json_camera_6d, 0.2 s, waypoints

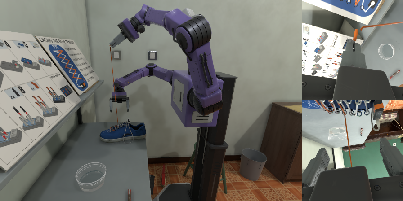R -201 57 1025, 11 83 -54, 99 -3 16, 94. L -178 -263 748, -76 65 -1, 56 66 51, 2. Base. Camera 567, 2 -95 -31
{"right": {"position": [-0.201, 0.057, 1.025], "rotation": [-0.121, 0.555, 0.823, 0.986, -0.028, 0.164], "gripper": 0.094}, "left": {"position": [-0.178, -0.263, 0.748], "rotation": [-0.338, -0.377, 0.863, 0.560, 0.656, 0.506], "gripper": 0.002}, "base": [0.000, 0.000, 0.000]}

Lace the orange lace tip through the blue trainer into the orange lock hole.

{"right": {"position": [-0.202, 0.058, 1.024], "rotation": [-0.120, 0.554, 0.824, 0.986, -0.029, 0.164], "gripper": 0.094}, "left": {"position": [-0.177, -0.287, 0.736], "rotation": [-0.340, -0.381, 0.860, 0.544, 0.666, 0.511], "gripper": 0.000}, "base": [0.000, 0.000, 0.000]}
